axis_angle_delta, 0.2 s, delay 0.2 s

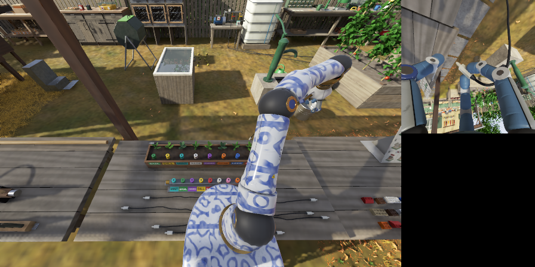R 583 -427 384, 33 -36 -87, 94 2 35, 35, tips 0 -52 146, 13 -1 144, -11 -1 143. Base. Head 0 51. Camera 16 150 826, 63 0 -78, 0 -100 0

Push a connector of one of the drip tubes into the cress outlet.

position: -1.0 1.6 9.5; rotation: 0.32 -0.63 -0.71 18.2; gripper: 2.0; thumb: 0.0 0.0 0.0; index: -1.9 0.0 -1.0; middle: 1.9 -0.1 -1.0
head: 0.1 0.0
